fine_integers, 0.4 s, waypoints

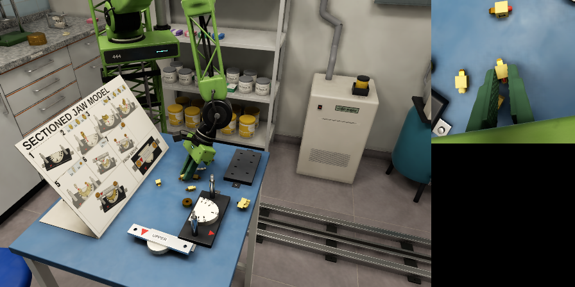R 869 47 864, 7 -50 -87, -99 -13 0, 14. Base. Camera 1601 -105 1513, -77 28 -57, 34 94 -1
86935,4725,86419,20604,-18121,5541,1445,0,0,0

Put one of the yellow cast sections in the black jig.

89746,5143,92892,22278,-20363,2430,20,-2,-1,0
